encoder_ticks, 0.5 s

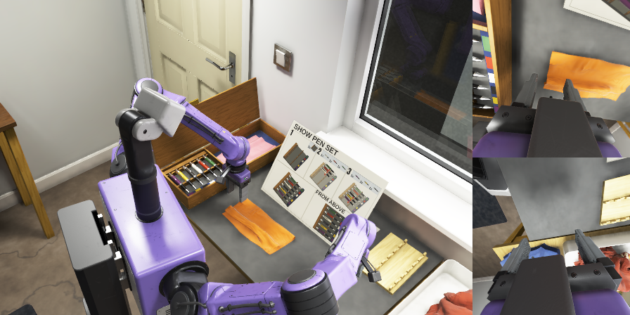R joints 142 40 30 105 -35 -77 -45, 496 -256 170, 0 -1 -100, 97 23 0, 92. L joints 126 61 38 122 -63 -75 89, 424 263 70, 1 -3 -100, 29 -96 3, 54. Torso joints 725. Base. Camera -117 -810 1309, 34 67 -66, 89 -45 0
3660,2503,2394,3245,1654,1177,1541,92,3487,2742,2482,3431,1332,1192,3062,54,725,0,0,2048

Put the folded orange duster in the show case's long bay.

3660,2503,2394,3245,1654,1177,1541,92,3465,2732,2492,3437,1316,1211,3034,57,725,0,0,2048
